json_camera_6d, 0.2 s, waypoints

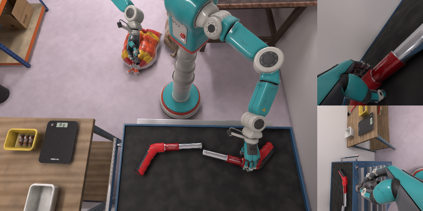R -95 -192 696, 31 89 -34, -45 45 77, 12, tips 9 20 82, 16 38 82, 4 44 82, -7 28 37, -14 28 34. L 316 208 655, 5 65 76, 4 -76 65, 44, tips 10 -5 82, 14 -58 83, 3 -59 83, -8 -60 80, -18 -59 72. Camera 1685, -6 -33 -94
{"right": {"position": [-0.095, -0.192, 0.696], "rotation": [-0.840, 0.088, -0.536, -0.448, 0.446, 0.775], "gripper": 0.012, "thumb": [0.009, 0.020, 0.082], "index": [0.016, 0.038, 0.082], "middle": [0.004, 0.044, 0.082], "ring": [-0.007, 0.028, 0.037], "little": [-0.014, 0.028, 0.034]}, "left": {"position": [0.316, 0.208, 0.655], "rotation": [-0.998, -0.002, 0.064, 0.043, -0.757, 0.652], "gripper": 0.044, "thumb": [0.010, -0.005, 0.082], "index": [0.014, -0.058, 0.083], "middle": [0.003, -0.059, 0.083], "ring": [-0.008, -0.060, 0.080], "little": [-0.018, -0.059, 0.072]}}

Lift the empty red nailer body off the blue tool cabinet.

{"right": {"position": [-0.096, -0.192, 0.696], "rotation": [-0.840, 0.088, -0.535, -0.447, 0.447, 0.775], "gripper": 0.000, "thumb": [0.010, 0.032, 0.078], "index": [0.015, 0.035, 0.081], "middle": [0.004, 0.035, 0.078], "ring": [-0.007, 0.028, 0.037], "little": [-0.014, 0.028, 0.034]}, "left": {"position": [0.318, 0.210, 0.662], "rotation": [-0.998, 0.003, 0.065, 0.029, -0.872, 0.489], "gripper": 0.060, "thumb": [0.009, 0.009, 0.080], "index": [0.014, -0.062, 0.083], "middle": [0.003, -0.062, 0.083], "ring": [-0.008, -0.062, 0.080], "little": [-0.018, -0.061, 0.071]}}
